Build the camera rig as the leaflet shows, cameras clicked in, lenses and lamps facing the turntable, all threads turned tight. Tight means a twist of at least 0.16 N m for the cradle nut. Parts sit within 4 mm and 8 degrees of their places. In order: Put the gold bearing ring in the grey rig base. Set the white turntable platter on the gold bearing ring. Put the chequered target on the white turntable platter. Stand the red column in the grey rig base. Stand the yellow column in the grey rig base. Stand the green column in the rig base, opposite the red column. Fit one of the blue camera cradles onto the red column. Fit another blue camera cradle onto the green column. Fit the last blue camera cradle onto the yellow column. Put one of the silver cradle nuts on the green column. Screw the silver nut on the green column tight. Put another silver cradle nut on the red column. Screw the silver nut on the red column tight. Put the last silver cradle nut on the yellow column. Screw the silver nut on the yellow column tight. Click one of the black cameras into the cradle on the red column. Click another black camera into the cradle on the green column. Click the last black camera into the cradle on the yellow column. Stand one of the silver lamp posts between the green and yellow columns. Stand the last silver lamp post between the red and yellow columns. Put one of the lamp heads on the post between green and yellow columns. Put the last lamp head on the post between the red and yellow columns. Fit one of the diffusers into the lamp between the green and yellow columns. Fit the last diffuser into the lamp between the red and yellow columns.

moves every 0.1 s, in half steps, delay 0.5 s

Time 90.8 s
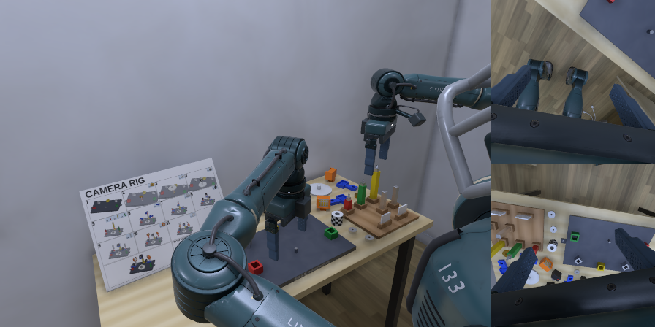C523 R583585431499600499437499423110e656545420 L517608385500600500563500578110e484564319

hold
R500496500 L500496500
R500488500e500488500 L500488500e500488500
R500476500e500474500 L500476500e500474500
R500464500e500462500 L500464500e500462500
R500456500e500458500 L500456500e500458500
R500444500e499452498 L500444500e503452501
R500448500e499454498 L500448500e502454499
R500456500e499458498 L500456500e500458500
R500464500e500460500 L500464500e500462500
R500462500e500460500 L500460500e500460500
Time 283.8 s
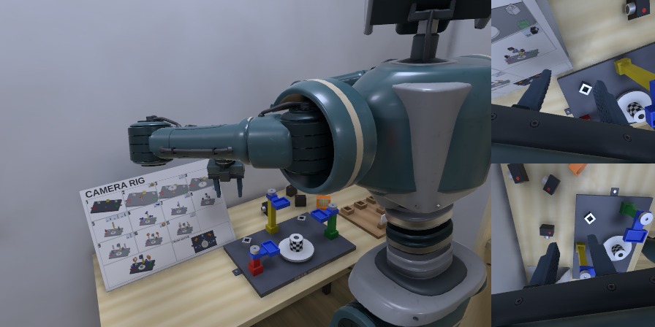C523 R544598492499600499568500427040e617537492 L482621468502599517600500491060e450546391

R529518526 L623502570522500499500e577518564
R511516510 L623512566520500500500e585524559
L618528559519500498500e591532552
L609554553517500499500
L592580545517500499500
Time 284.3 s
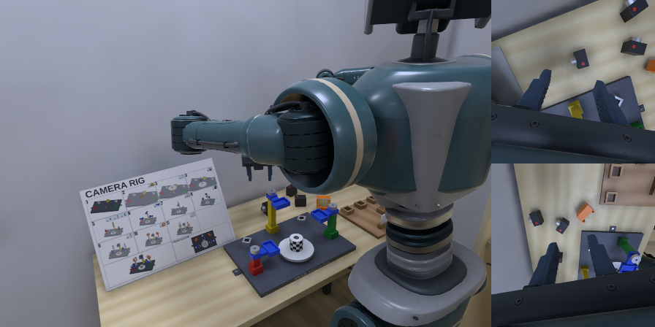C523 R570594514499600499569500427040e641535490 L513621495503593536600500492060e469551416

R497500499 L564598531514500498500
L534598518511500500500
L512578508
L503552501e526524495
L497528499502500499500
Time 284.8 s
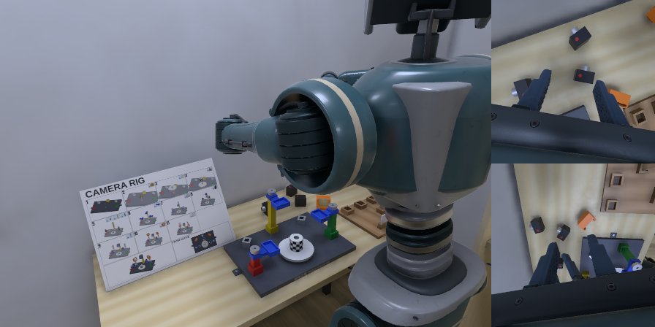C523 R571596515499600499568500427040e642536489 L540629510503587549600501492060e489557428

hold
hold
hold
L498522501
L498542501499500503500
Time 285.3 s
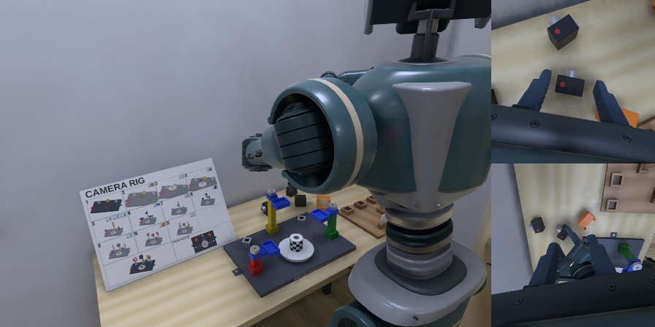C523 R571596515499600499568500427040e642536490 L547648513504584554600501492060e504571428

L500548500
L500536500
L500524500
L500512500
hold
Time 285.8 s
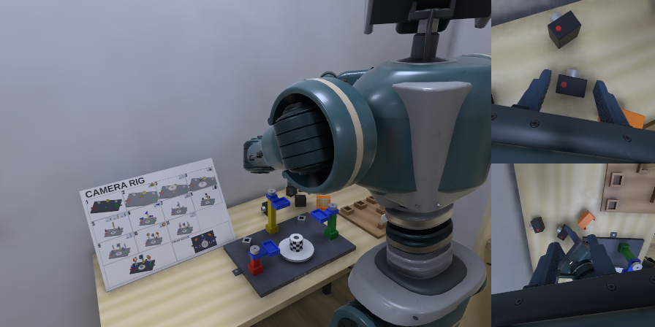C523 R571596515499600499568500427040e642536490 L547651513504584554600500493060e505572428

L500502500
hold
hold
R500500500500500500520 L500500500500500500460
L500500500500500500460
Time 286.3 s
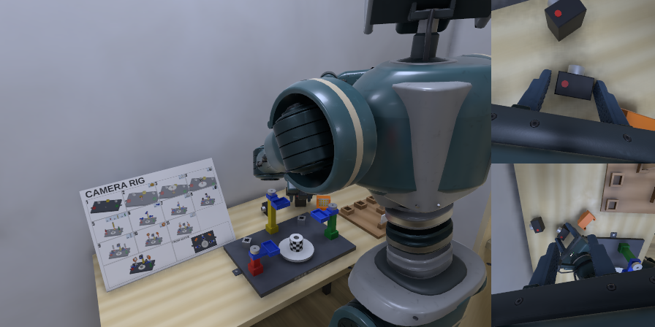C523 R571596515499600499568500427040e642536490 L547658513503584554600501492060e511577427

L500500500500500500460
L500500500500500500460
L500500500500498500490
L500500500500500500490
L500498500500500500490
L500492500
L500484500
